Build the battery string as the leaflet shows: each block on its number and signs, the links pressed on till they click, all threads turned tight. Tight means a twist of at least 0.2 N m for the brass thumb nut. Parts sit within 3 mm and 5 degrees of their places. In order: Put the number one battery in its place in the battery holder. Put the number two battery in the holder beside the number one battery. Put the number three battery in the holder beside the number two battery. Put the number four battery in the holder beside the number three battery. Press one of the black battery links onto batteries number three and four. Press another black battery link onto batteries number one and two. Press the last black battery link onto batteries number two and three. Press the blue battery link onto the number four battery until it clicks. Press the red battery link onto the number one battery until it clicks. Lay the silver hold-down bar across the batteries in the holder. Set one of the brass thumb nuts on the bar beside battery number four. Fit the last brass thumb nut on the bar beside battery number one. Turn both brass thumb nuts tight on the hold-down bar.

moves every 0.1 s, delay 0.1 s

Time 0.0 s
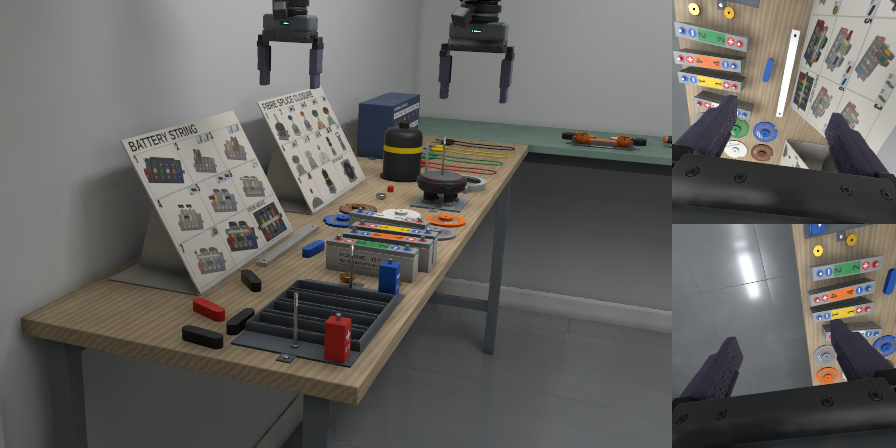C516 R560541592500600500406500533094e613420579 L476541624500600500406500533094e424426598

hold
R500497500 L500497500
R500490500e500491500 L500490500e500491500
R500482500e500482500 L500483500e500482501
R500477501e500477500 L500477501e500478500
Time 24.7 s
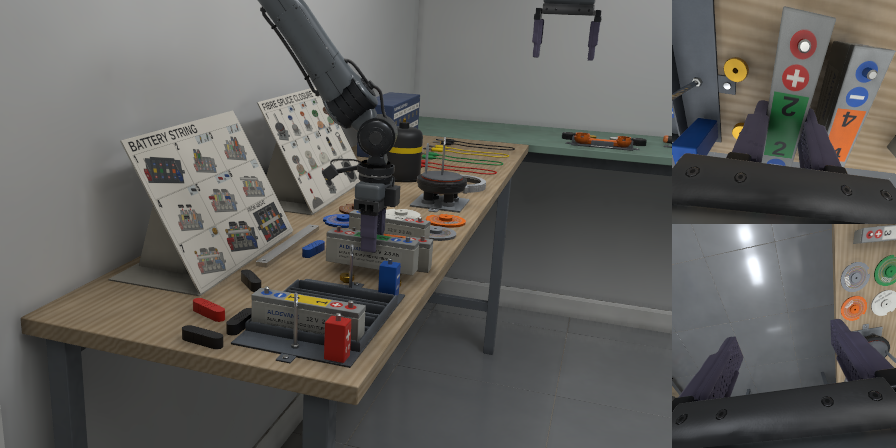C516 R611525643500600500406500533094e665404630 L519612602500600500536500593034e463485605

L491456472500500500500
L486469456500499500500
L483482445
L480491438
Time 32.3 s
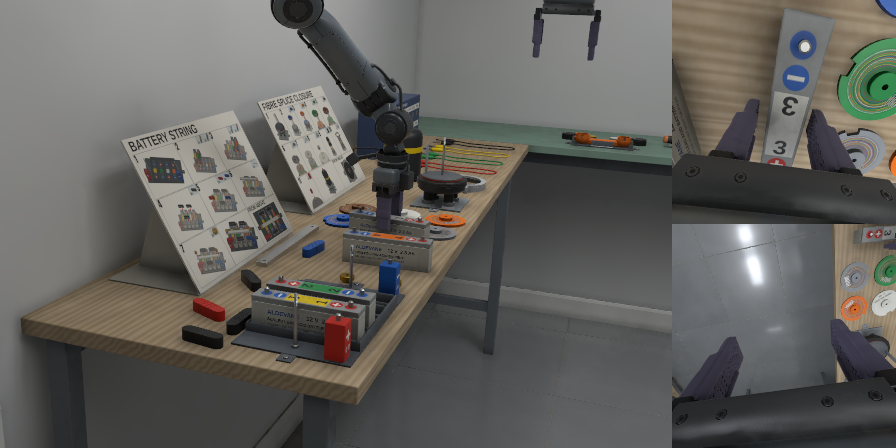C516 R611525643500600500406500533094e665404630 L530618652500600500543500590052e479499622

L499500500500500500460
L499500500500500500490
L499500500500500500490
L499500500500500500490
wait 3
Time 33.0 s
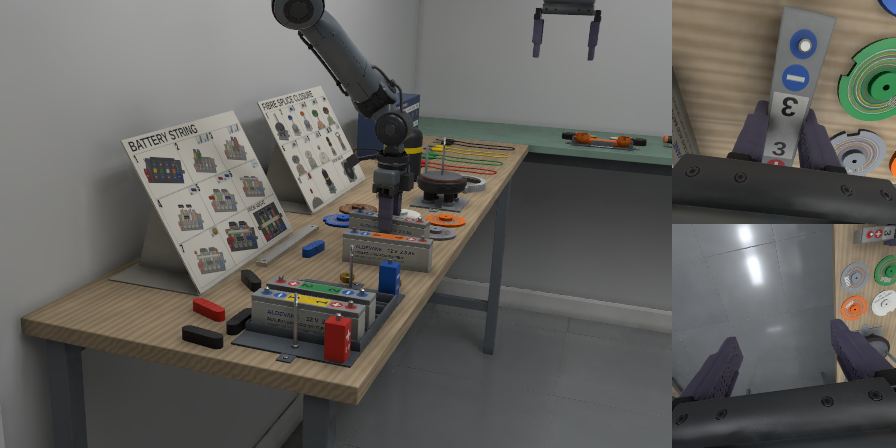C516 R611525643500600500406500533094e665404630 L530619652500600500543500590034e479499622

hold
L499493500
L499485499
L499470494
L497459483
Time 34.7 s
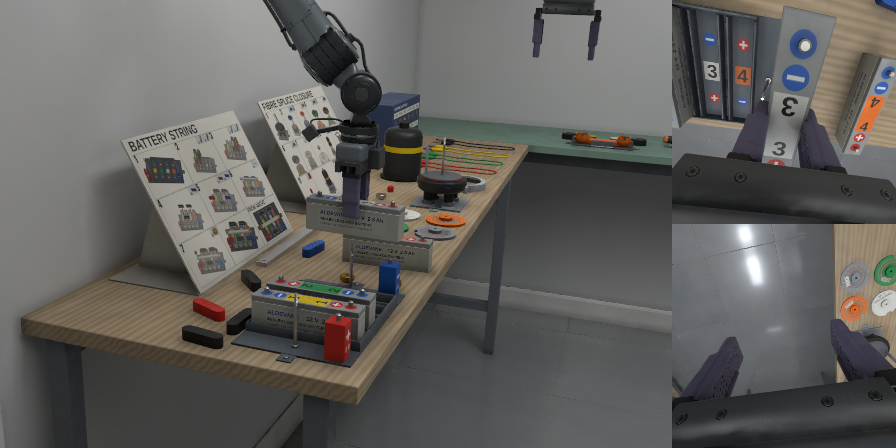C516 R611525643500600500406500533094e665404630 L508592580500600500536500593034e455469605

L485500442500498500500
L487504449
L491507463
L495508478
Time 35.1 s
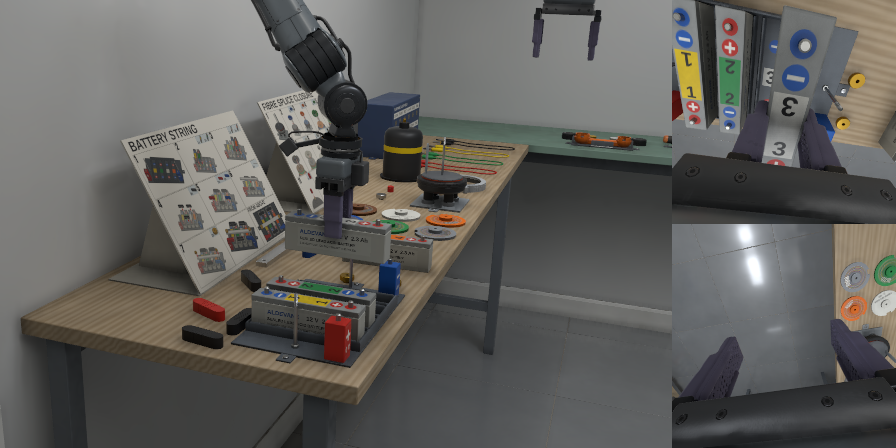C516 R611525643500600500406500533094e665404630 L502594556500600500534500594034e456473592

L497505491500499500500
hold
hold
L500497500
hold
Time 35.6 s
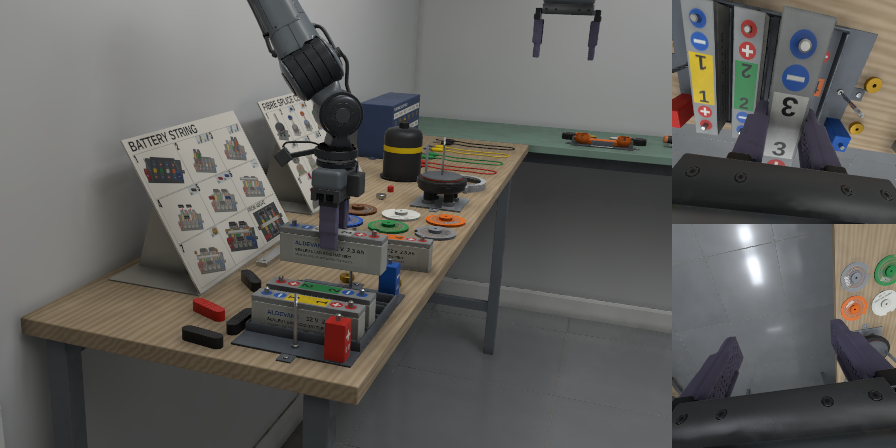C516 R611525643500600500406500533094e665404630 L500597552500600500533500594034e457475588

L500498500
L499501501
L499511501
L500520500
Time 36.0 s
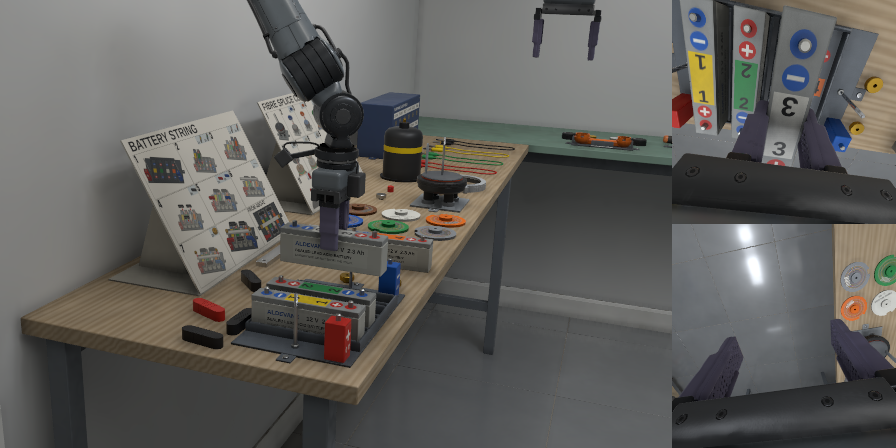C516 R611525643500600500406500533094e665404630 L500598553500600500533500594034e457475588

L501522499
L500521500
L499519501
L499516500
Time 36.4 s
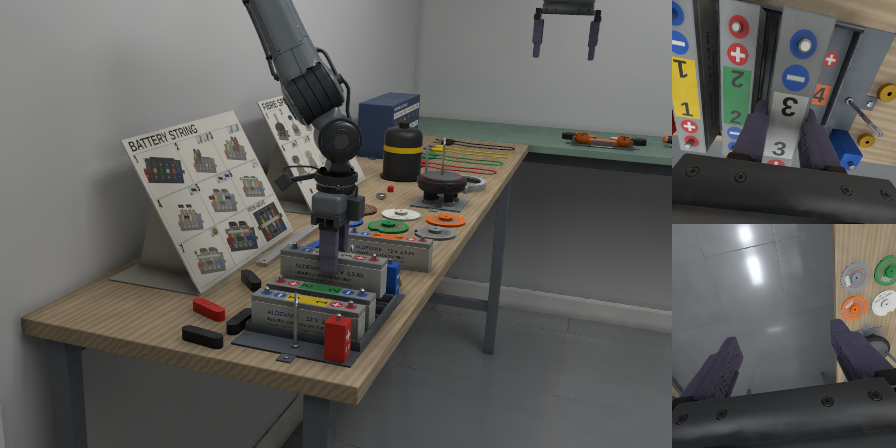C516 R611525643500600500406500533094e665404630 L501608553500600500533500594034e461481585

L499511500
L499508499
L499507500
L500506500
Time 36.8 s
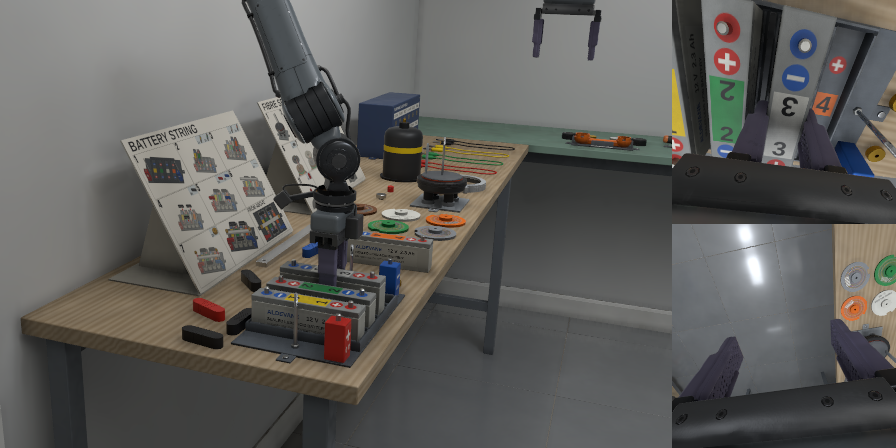C516 R611525643500600500406500533094e665404630 L500615552500600500533500594034e464486583

L500502500
hold
hold
L500501500500500500510
hold
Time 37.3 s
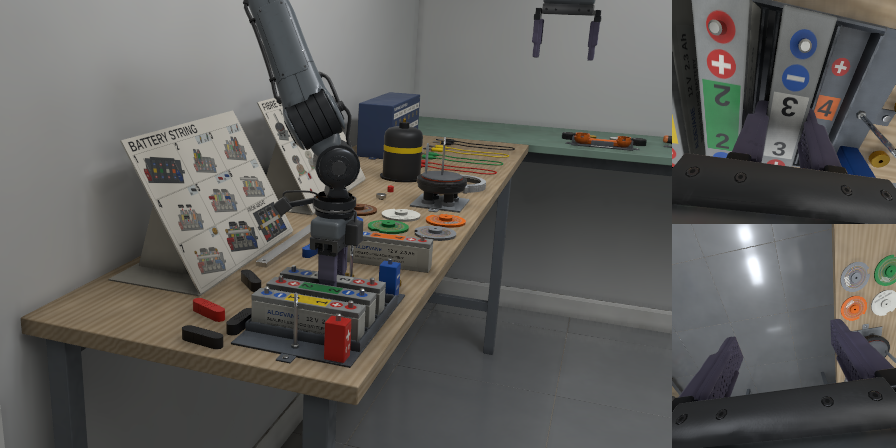C516 R611525643500600500406500533094e665404630 L501618553500600500533500594034e465487582

hold
hold
hold
hold
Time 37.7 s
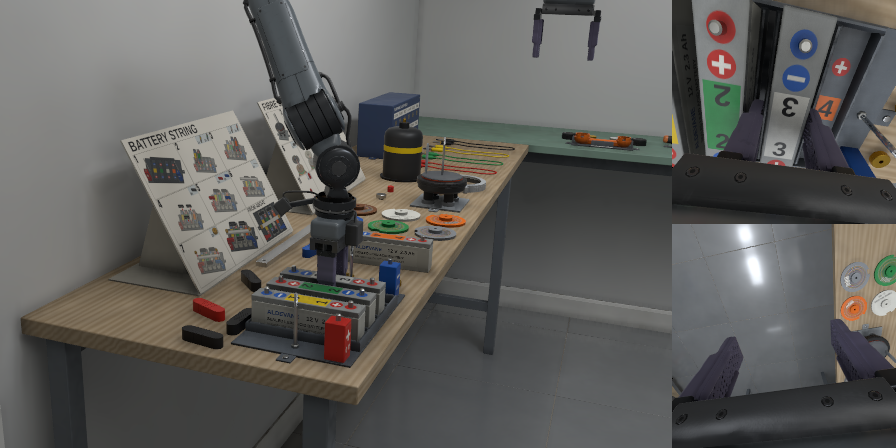C516 R611525643500600500406500533094e665404630 L500618552500600500533500594044e465487582

hold
hold
L500493500
L500484500500500500508
L499473501
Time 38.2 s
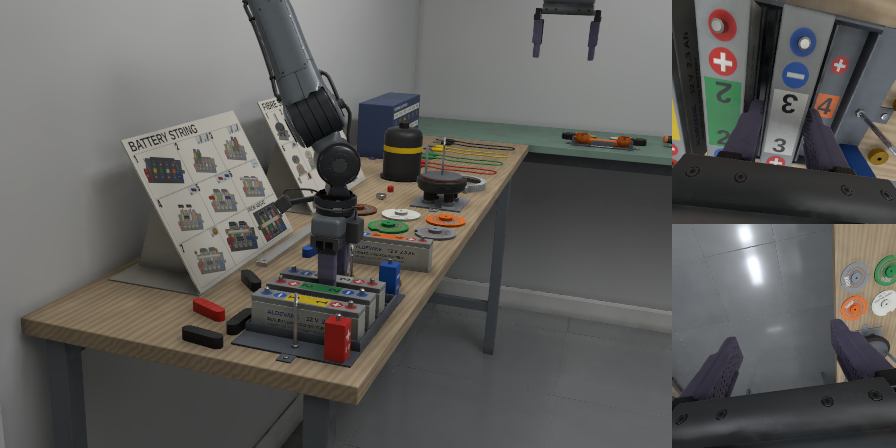C516 R611525643500600500406500533094e665404630 L501616552500600500533500594044e464486582

L501466504e486482514
L505470514
L510480529
L516491544500499500500
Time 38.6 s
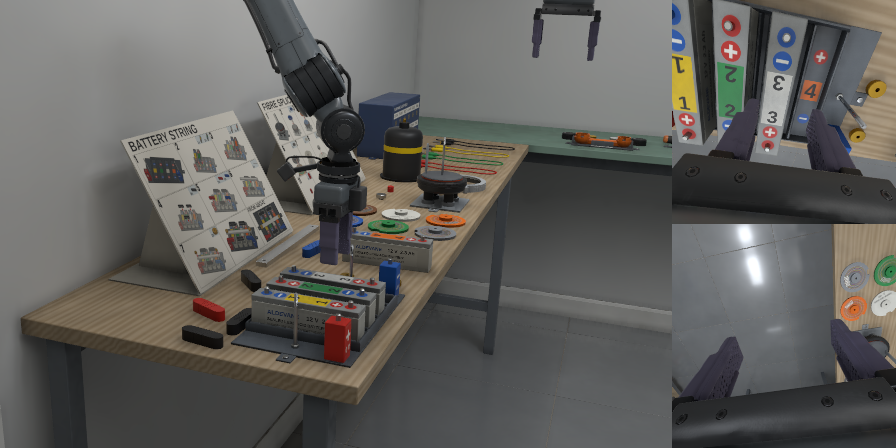C516 R611525643500600500406500533094e665404630 L502603557500600500533500594052e459479588

L521498555
L523500560500499500500
L523500561500499500500
L523500562500499500500
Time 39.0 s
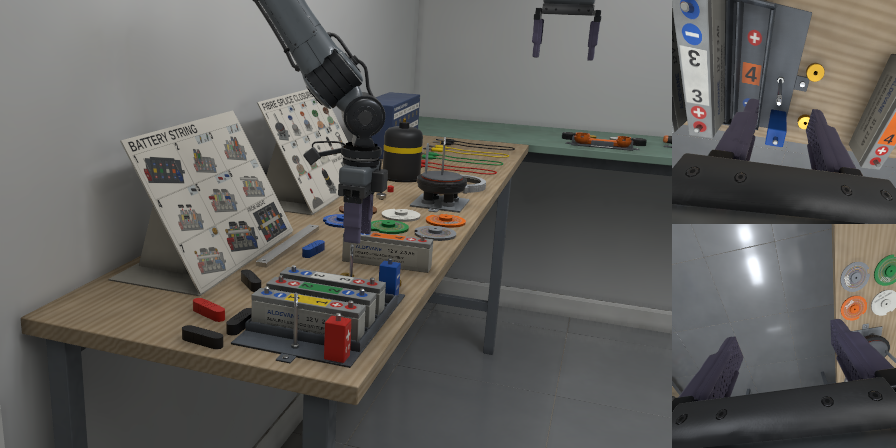C516 R611525643500600500406500533094e665404630 L512601581500600500532500595052e458477598

L523500561500498500500
L522502557
L519505551
L514509537
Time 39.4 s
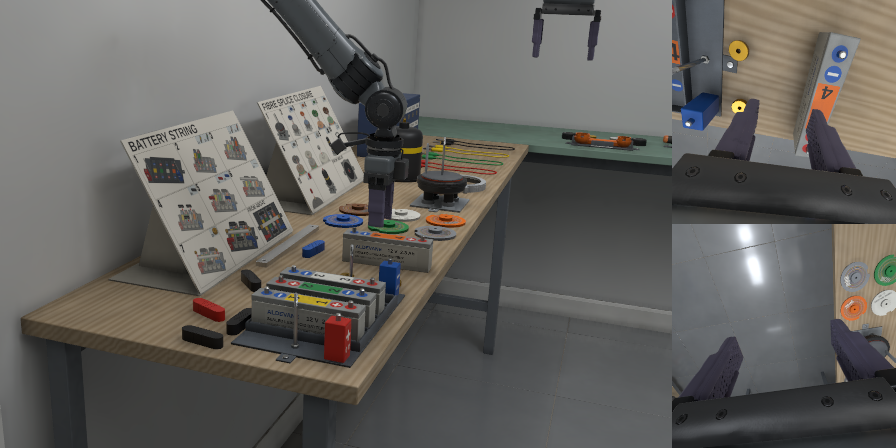C516 R611525643500600500406500533094e665404630 L523602607500600500530500596052e460481607

L508511522500499500500
L504508508
L501503502
hold
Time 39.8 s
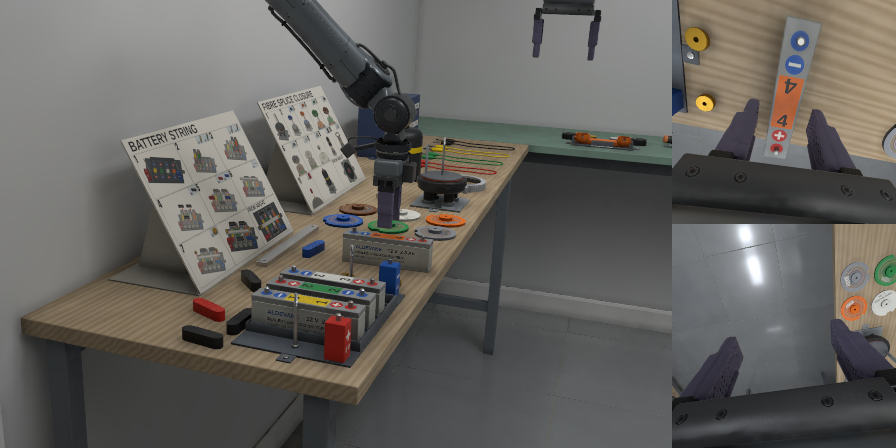C516 R611525643500600500406500533094e665404630 L527606615500600500529500596052e464487608

hold
L500503500
L500507500
L501513500
L500519501
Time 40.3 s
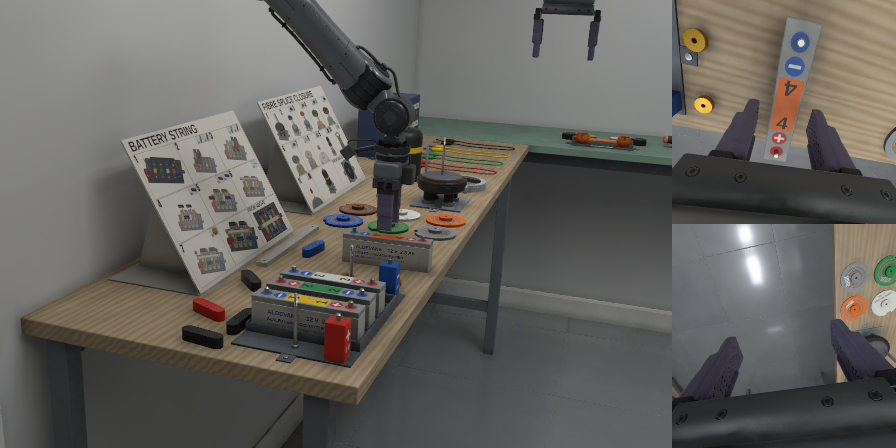C516 R611525643500600500406500533094e665404630 L527607615500600500529500596052e465488608

L500521502
L501520501500500500460
L501515500500500500460
L500509500500500500460
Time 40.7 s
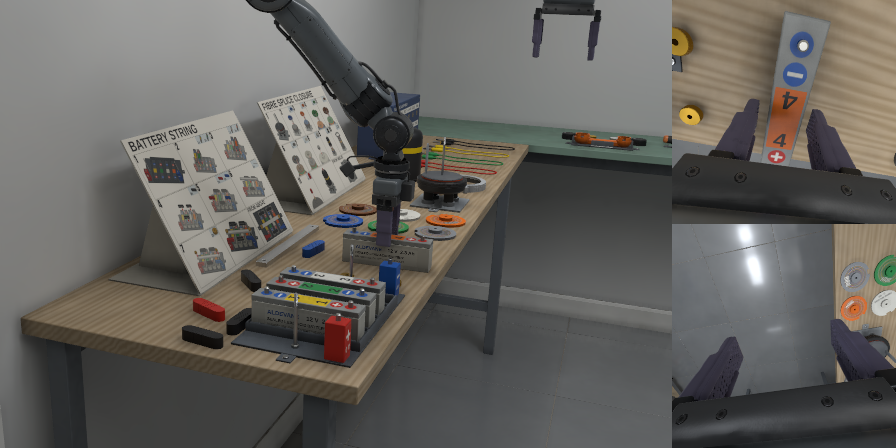C516 R611525643500600500406500533094e665404630 L527616616500600500529500596052e469493606

L499504501
L500501500500500500460
L500500500500501500490
L500500500500501500490
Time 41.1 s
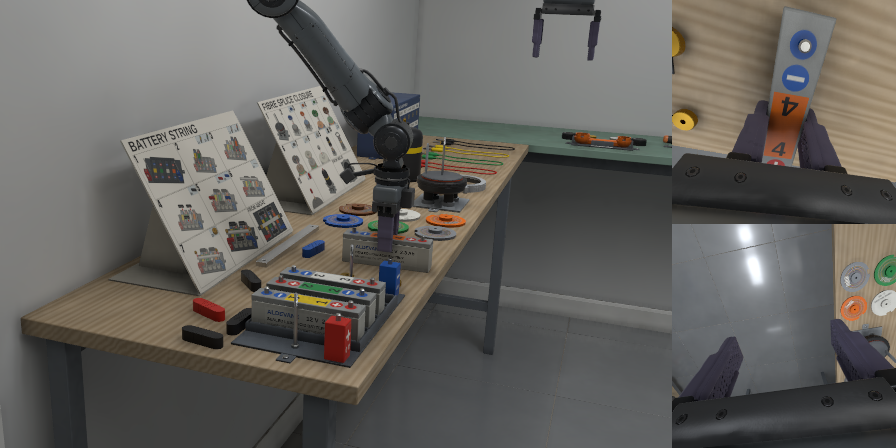C516 R611525643500600500406500533094e665404630 L527618616500600500529500596034e470495606

L500500500500500500490
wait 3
L500494500
L500486499500499500500
L498471497500494500500
L496456493500487500500
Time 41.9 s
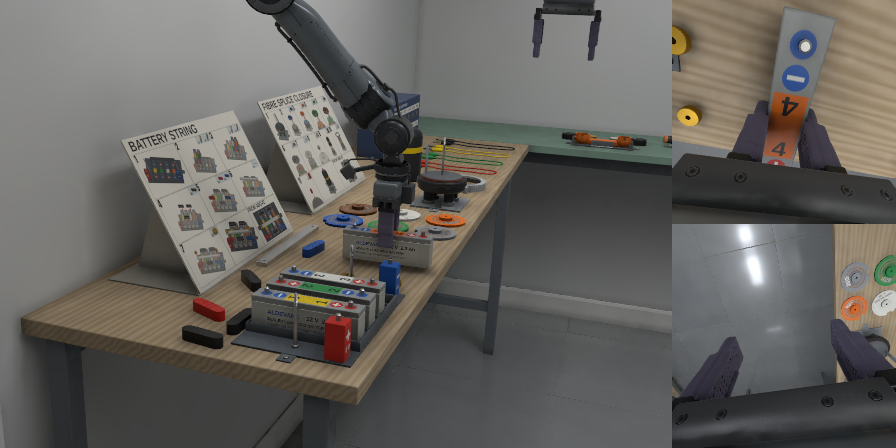C516 R611525643500600500406500533094e665404630 L527615616500600500527500596034e469493606

L494452486500475500500
L492456479500464500500
L490468474500457500500
L489479473500454500500
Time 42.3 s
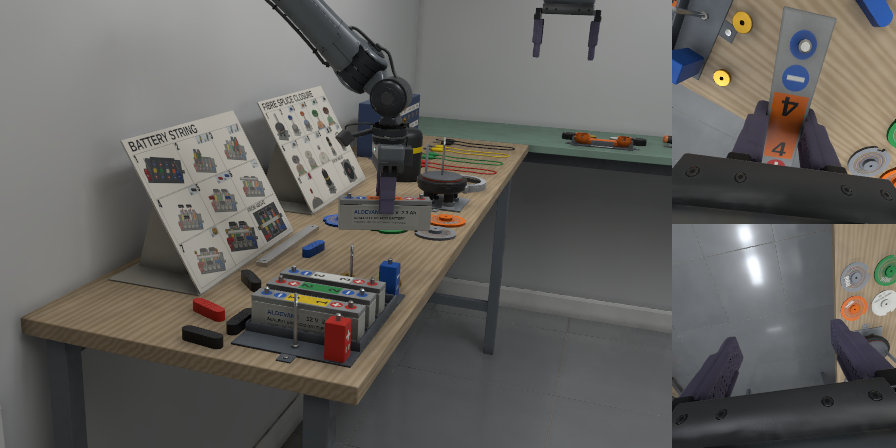C516 R611525643500600500406500533094e665404630 L524595608499600500483500598034e460480606

L490490472500453499500
L490496472500452499500
L489498472499452500500
L488498472499452500500
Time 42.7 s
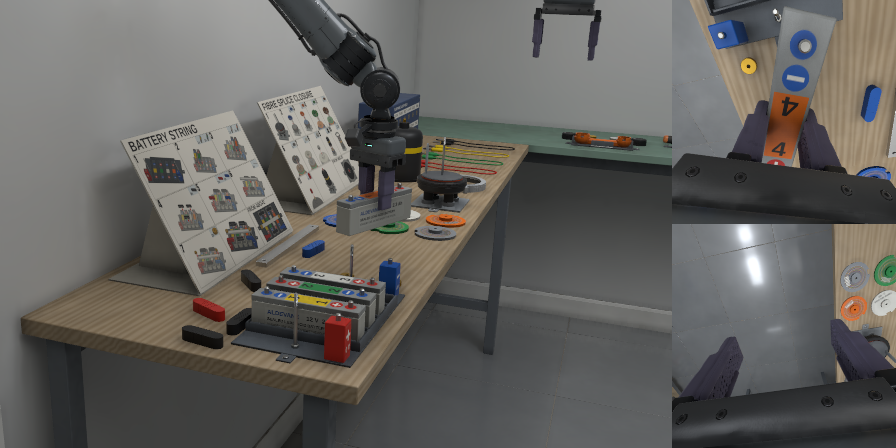C516 R611525643500600500406500533094e665404630 L518592595500600500415500552034e455472598

L488498472500453500500e499494488
L488498472500453501500e499495496
L489497472500453500500e500497500
L489497472500453500500e500498499
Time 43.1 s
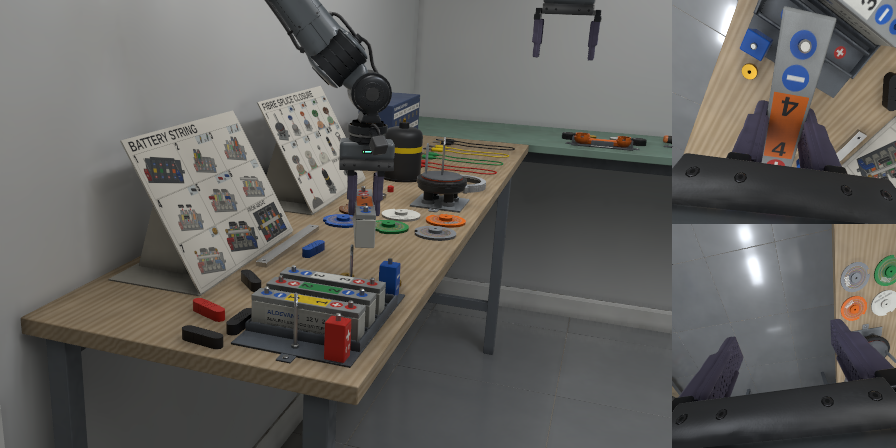C516 R611524643500600500406500533094e665404630 L513592584500600500401500489034e454470594

L488497472499453500500e501499498
L489498473499453500500e501500498
L489500474500456500500e502502494
L491503477500461500500e503503488
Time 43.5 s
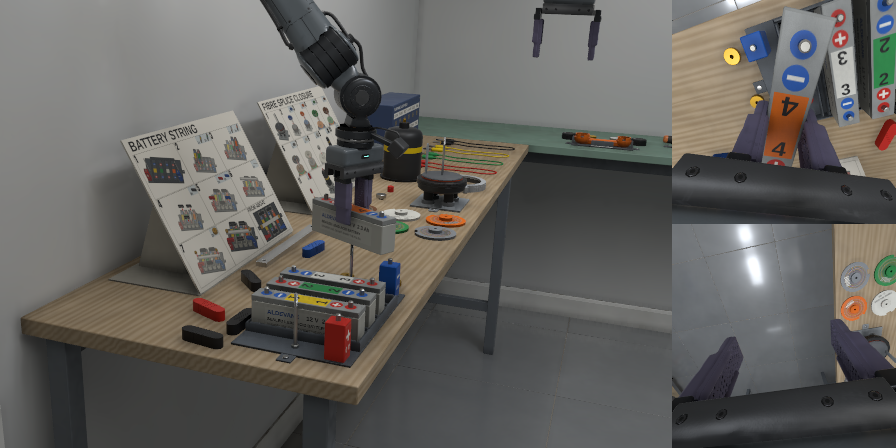C516 R611525643500600500406500533094e665404630 L508593572500600500433500426034e454469593

L493507483499472500500e504504486
L496508491500483500500e504505489
L498504496500492500500
hold
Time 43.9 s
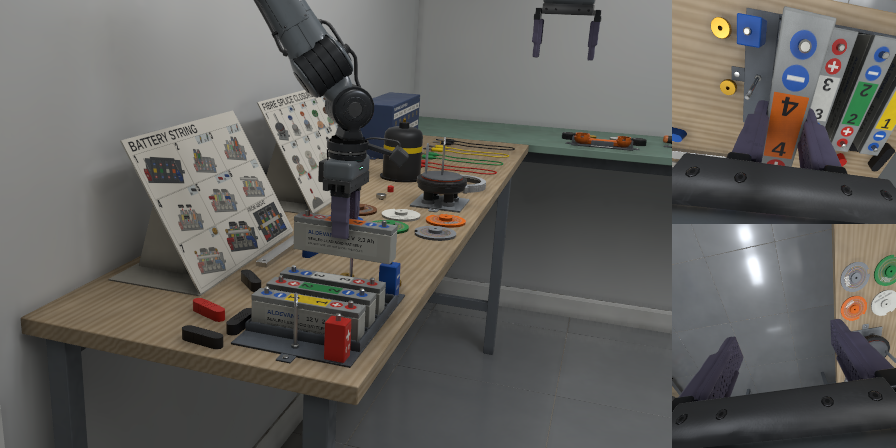C516 R611525643500600500406500533094e665404630 L505597565500600500466500406034e455471588

hold
L500497500500500500500
L500499499
L500510500
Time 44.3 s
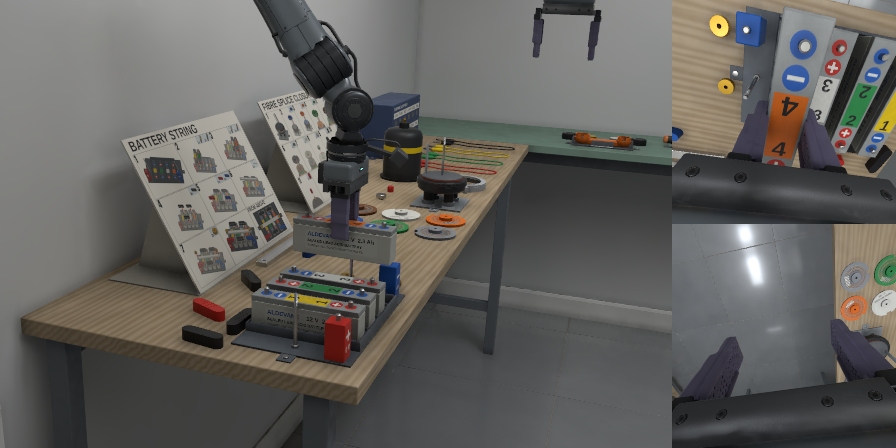C516 R611525643500600500406500533094e665404630 L505597565500600500467500406034e455471587

L500521501
L500524501
L499522500500499500500
L499519500
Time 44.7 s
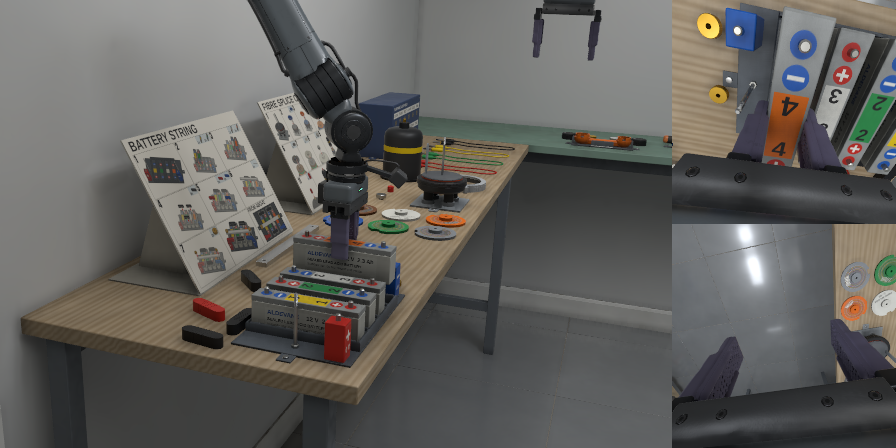C516 R611525643500600500406500533094e665404630 L505607565500600500467500406034e458477584

L499515500
L499511499
L500508500
L500507500
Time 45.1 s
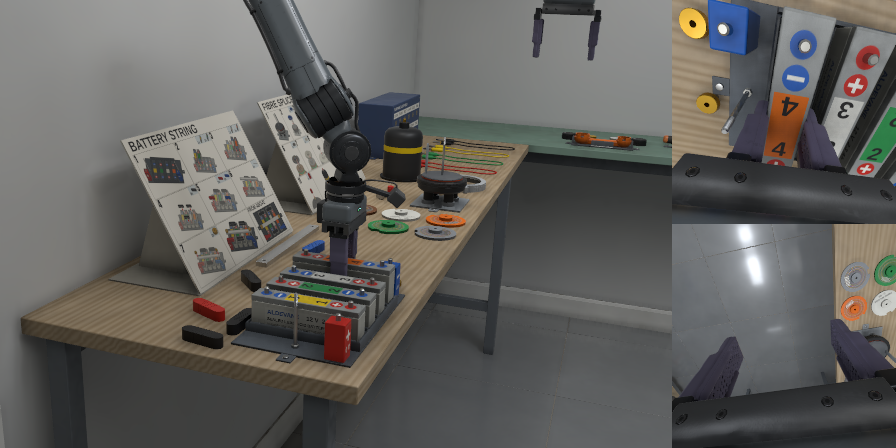C516 R611525643500600500406500533094e665404630 L505615565500600500467500406034e461482581

L500506500
L500502500
hold
hold
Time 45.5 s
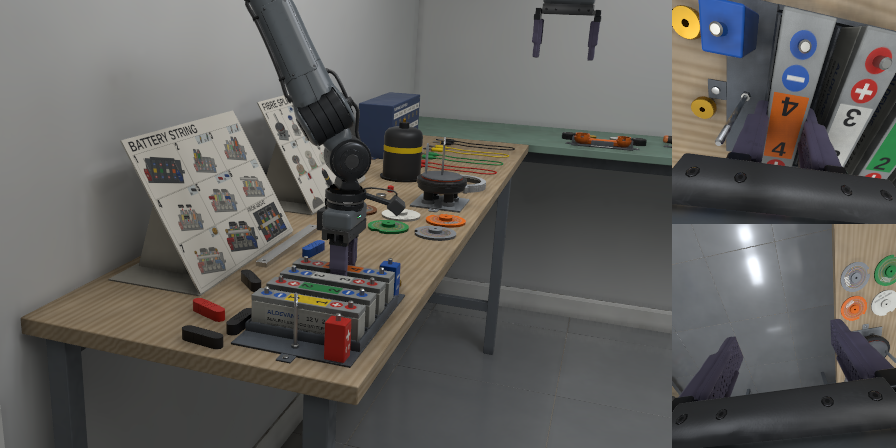C516 R611525643500600500406500533094e665404630 L505617565500600500467500406034e463484580

L500500500500500500510
hold
hold
hold
hold
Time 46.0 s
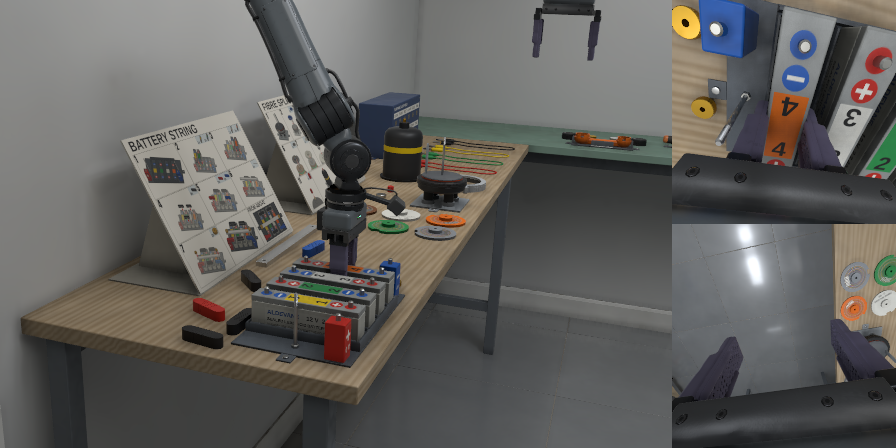C516 R611525643500600500406500533094e665404630 L505617565500600500467500406035e463484580

L499500500
hold
hold
hold
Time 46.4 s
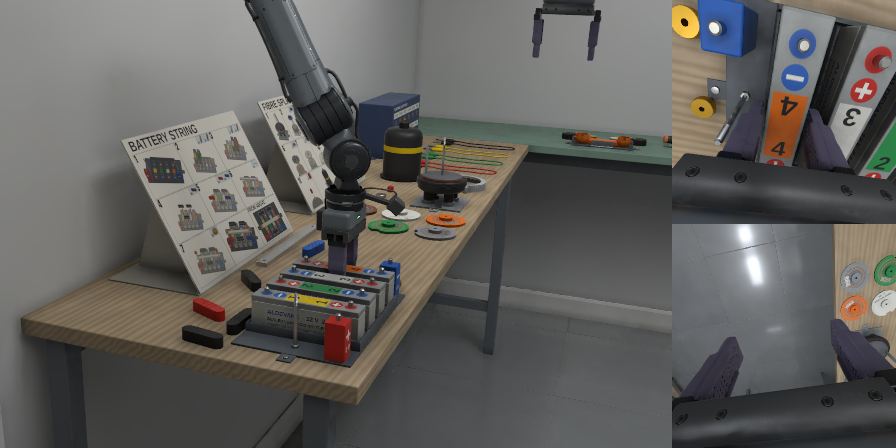C516 R611525643500600500406500533094e665404630 L505617565500600500467500406044e463484580

L500495500
L500488500500500500494
L500481500e491488508
L500478500e490487510
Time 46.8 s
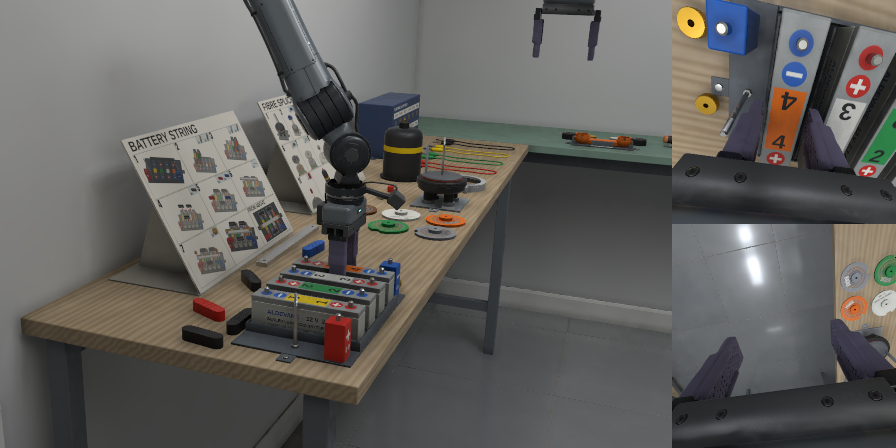C516 R611525643500600500406500533094e665404630 L505614565500600500467500406044e462482580

L499483500
L497491501500502500500
L489497504500506500500
L479499507500511500500
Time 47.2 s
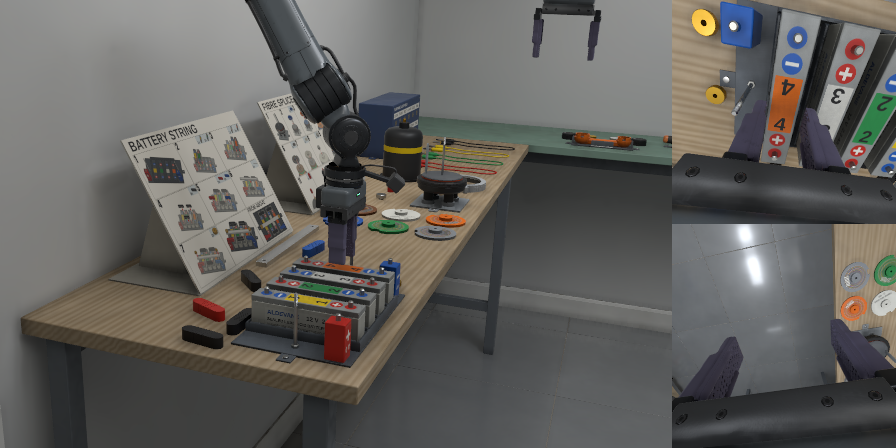C516 R611525643500600500406500533094e665404630 L504608566500600500465500406038e459478584

L465500511500518500500
L455500515500525500500
L448501518500528500500
L446505518500529500500
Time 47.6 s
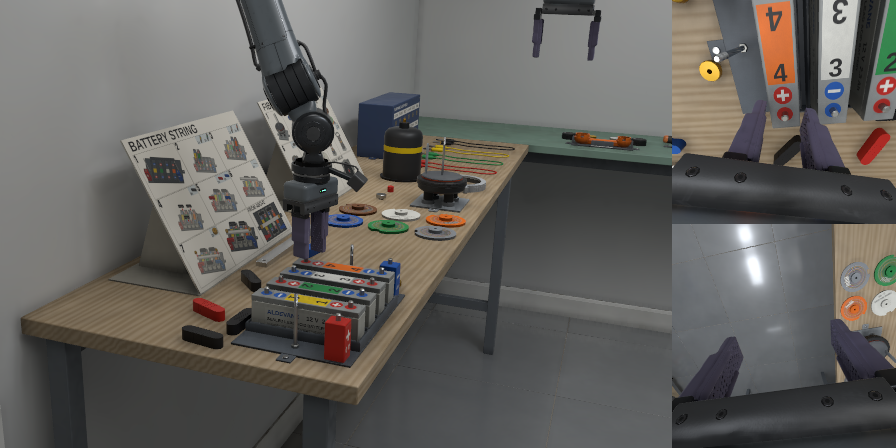C516 R611525643500600500406500533094e665404630 L487608572500600500437500422038e455472592

L450512516500527500500
L457518514500523500500
L471517509500516500500
L483512505500510500500
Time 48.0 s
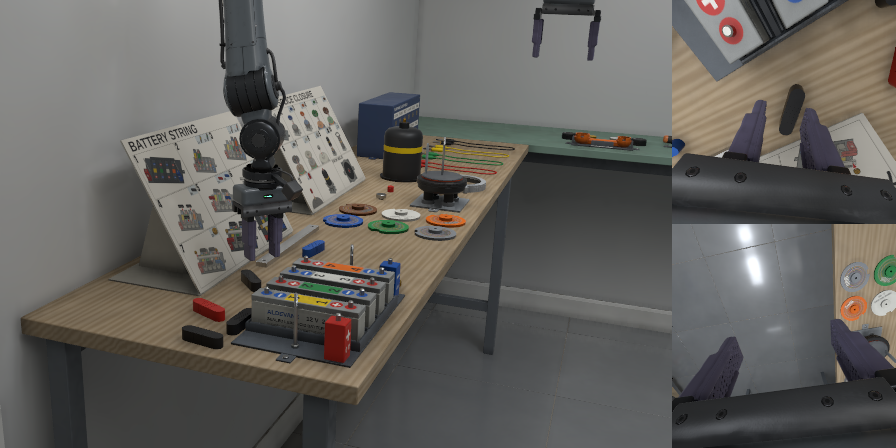C516 R611525643500600500406500533094e665404630 L467614580500600500413500451038e455471598

L492507502
hold
hold
hold
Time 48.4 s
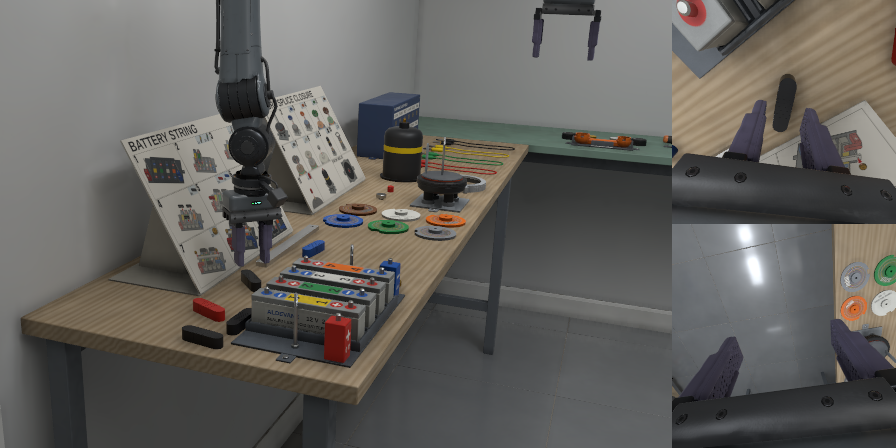C516 R611525643500600500406500533094e665404630 L464616580500600500410500457038e456473598

L500504501
L499510501
L499517502
L499522502500499500462
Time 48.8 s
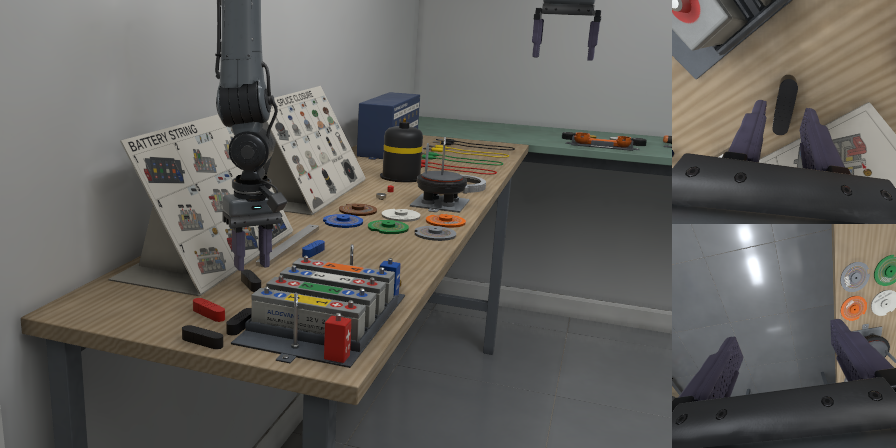C516 R611525643500600500406500533094e665404630 L463619581500600500410500456038e456475597

L500519501
L499512500
L499505500
L500502500
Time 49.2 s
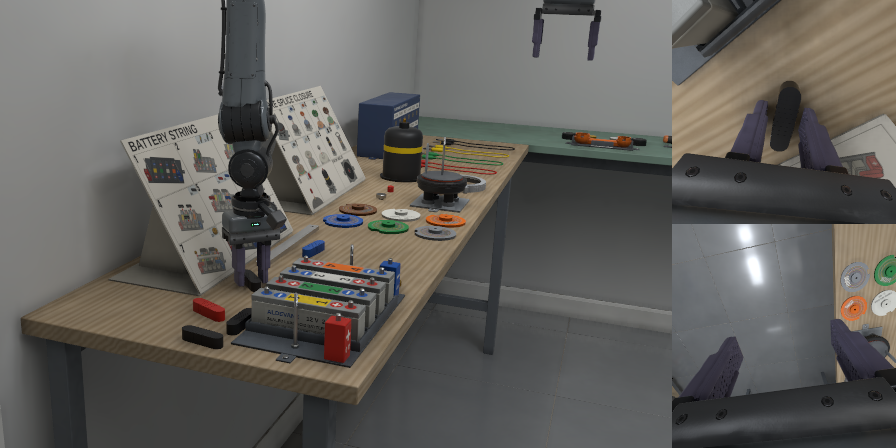C516 R611525643500600500406500533094e665404630 L463626581500600500410501456028e460482593

hold
L500500500
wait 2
L500495500e498496506
L501488499500501500500
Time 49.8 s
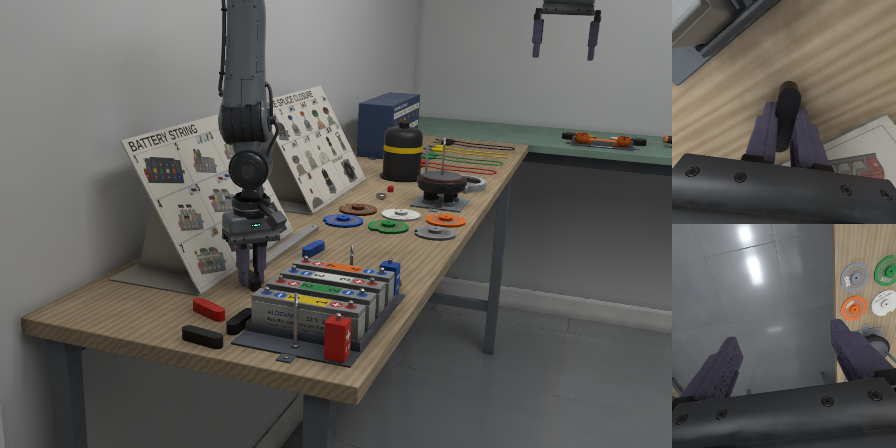C516 R611525643500600500406500533094e665404630 L463626581500600500410500456019e460482593

L504476498500505500500
L510466493500510500500
L520463486500520500500
L531466479500529500500
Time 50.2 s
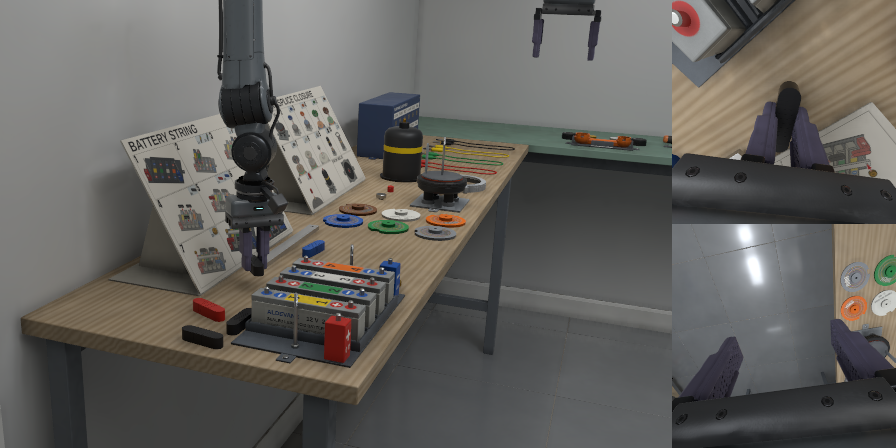C516 R611525643500600500406500533094e665404630 L465616580500600500407500463019e456474598

L538476474500535500500
L539487474500537500500
L532494479500531500500
L522498486500521500500
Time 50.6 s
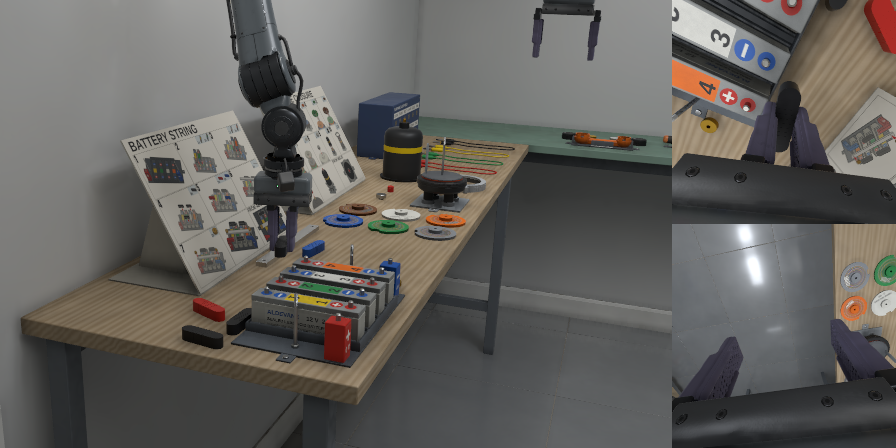C516 R611525643500600500406500533094e665404630 L480605569500600500401500513019e455470599

L511502494500511499500
L504503498
L500502500500501500500
hold
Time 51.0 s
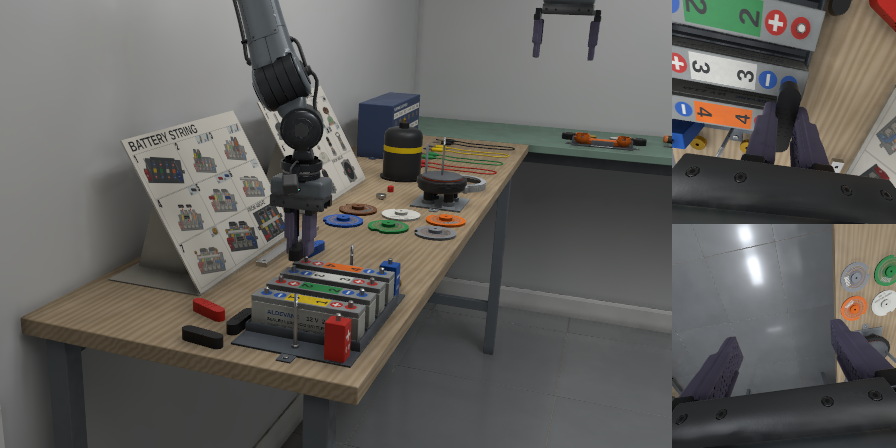C516 R611525643500600500406500533094e665404630 L486605565501600500406501533019e456473596

hold
hold
L500503500
L500507500
L500509500
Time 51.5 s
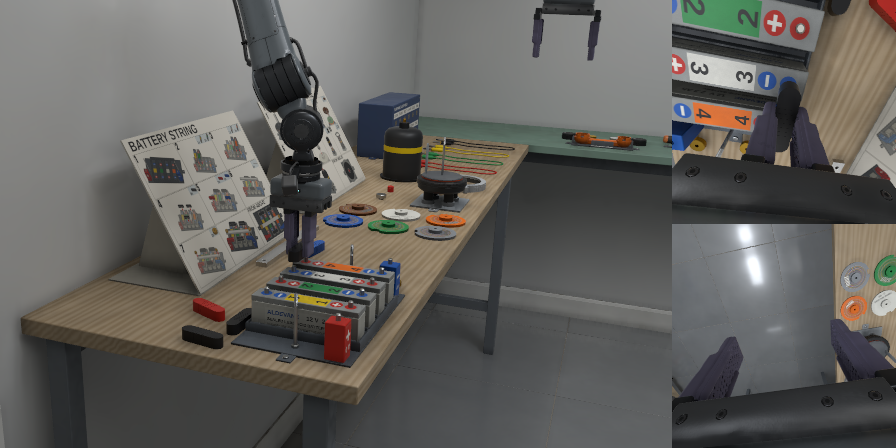C516 R611525643500600500406500533094e665404630 L486606565500600500406500533019e456473596

L500508500
L500509500
L500510500
L500510500
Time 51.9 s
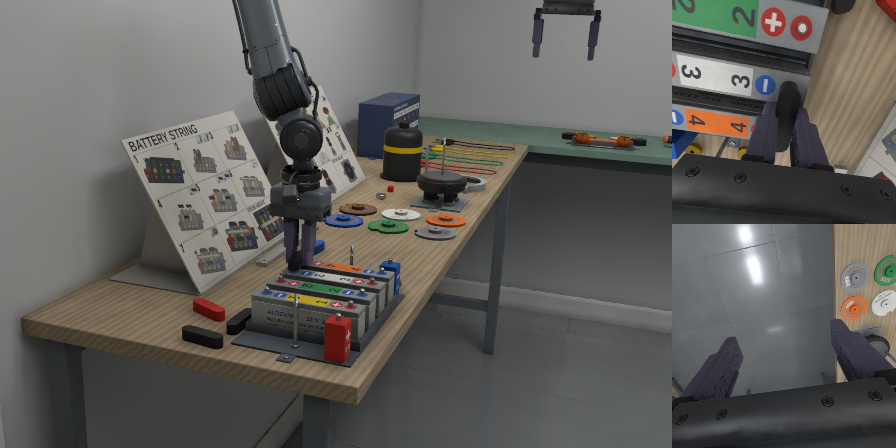C516 R611525643500600500406500533094e665404630 L486610565500600500406500533019e457476594

L500514500
hold
L500514501
hold
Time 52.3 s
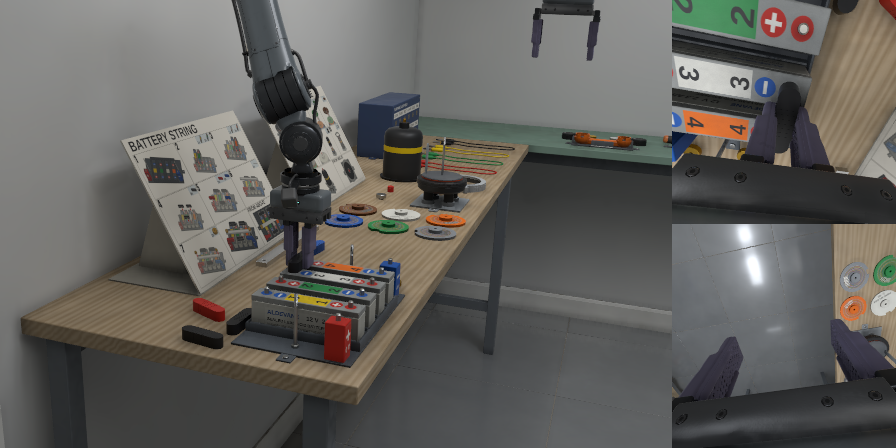C516 R611525643500600500406500533094e665404630 L486611565501600500406501533020e457476593

hold
L500508501
L500504501
L500501501
